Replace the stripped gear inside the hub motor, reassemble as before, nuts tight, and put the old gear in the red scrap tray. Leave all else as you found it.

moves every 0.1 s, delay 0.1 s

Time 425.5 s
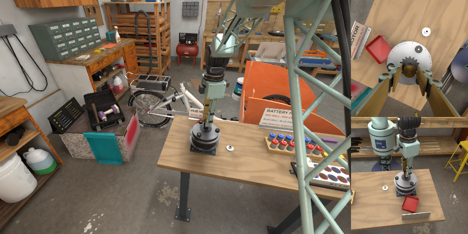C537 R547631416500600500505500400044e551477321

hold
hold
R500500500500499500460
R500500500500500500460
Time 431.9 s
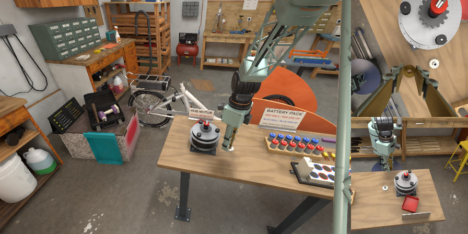C537 R570649384500600500571500570032e563469311

R501539499500541500500
R500535500501538500500
R500532500501524500500
R500531500
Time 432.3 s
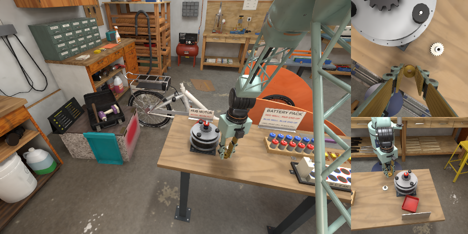C537 R570666384500600500598500521032e565479323

R500523499500501500500
R500514499
hold
R500501500
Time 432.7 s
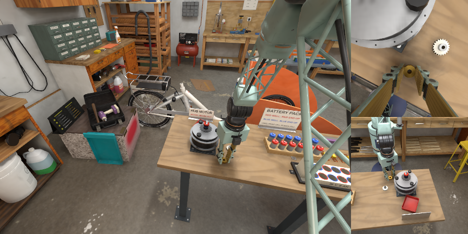C537 R570674384500600500598500518032e565485330

hold
hold
R500501500501500500520
hold
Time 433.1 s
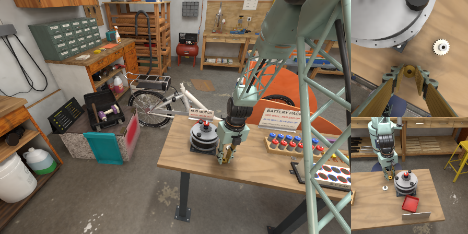C537 R570674384500600500598500518032e565485330

hold
hold
hold
hold
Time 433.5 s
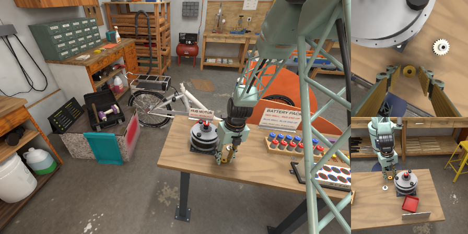C537 R570674384500600500598500518052e565485329

R500491500
R500473500
R500455500500500500496
R500446500
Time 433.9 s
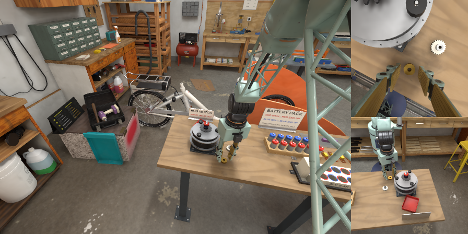C537 R570667384500600501598500518052e565482326

R499444501
R499440501
R498439504
R495440507
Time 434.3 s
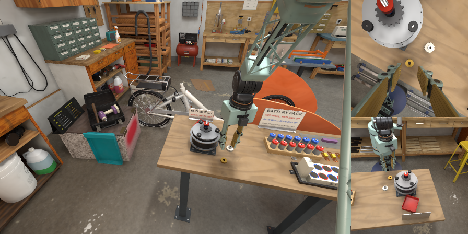C537 R570642384500600501598500518048e563468309

R490445514
R484452522
R476466533
R469481542
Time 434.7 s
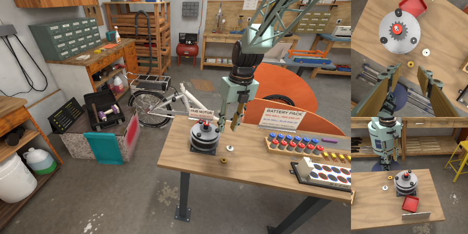C537 R564619391500600501598500518048e560461298

R465497548499500500500
R465507547
R471515540
R481521527
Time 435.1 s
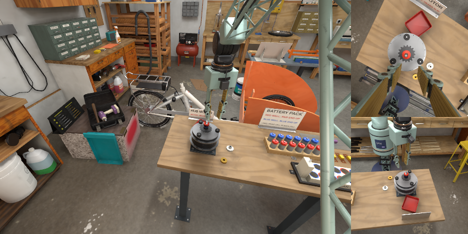C537 R550618410501600498598499517048e554469310

R490526514
R496528505
R499526501
R500521500
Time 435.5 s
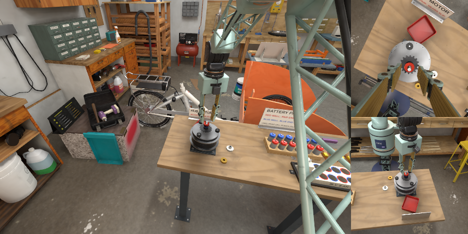C537 R547629416501600499598500518048e551476320

R500514500
R500508500
R500503500501500500460
R500501500500500500460
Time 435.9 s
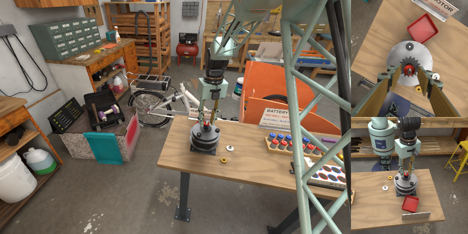C537 R547634416500600500598500518048e551478322

R500500500500500500460
R500501501500500500460
R500500500500500500467
R500500500
